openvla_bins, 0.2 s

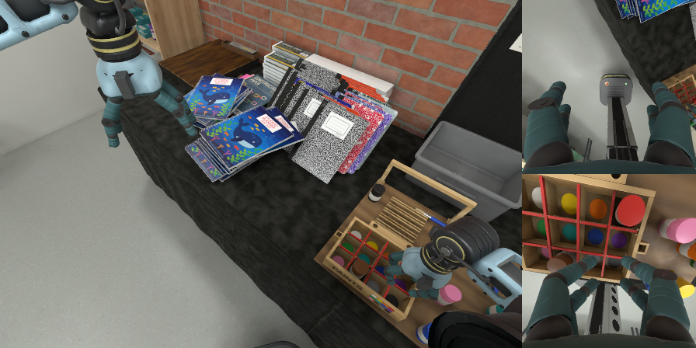R 338 249 585, 0 62 78, 85 41 -33, 31, tips 19 -24 131, 19 24 131, -19 24 131, -19 -24 131. L -192 -82 443, 0 63 77, 98 -17 14, 112, tips 19 66 131, 19 -66 131, -19 -66 131, -19 66 131. Base. Camera 718, 0 -63 -78

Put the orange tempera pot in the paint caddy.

160 140 117 128 117 114 73 128 128 128 128 128 128 128 128 128 128 128 128 128 128 128 128 128 128 255 128 128 128 128 128 128 128 128 128 128 128 128 128 128 128
